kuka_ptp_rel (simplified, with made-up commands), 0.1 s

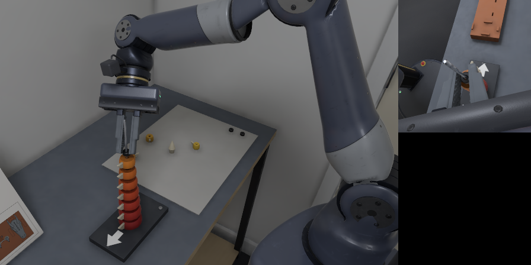R joints -26 39 72 36 90 57, 401 311 236, -53 40 -75, 62 79 -2, 14. Torso joints 466. Base. Camera -69 516 661, 62 -51 -60, -58 -81 8

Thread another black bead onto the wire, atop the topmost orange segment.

PTP_REL {A1 0.01, A2 0.13, A3 -0.01, A4 0.00, A5 -0.08, A6 -0.07}
GRIP(0.0)
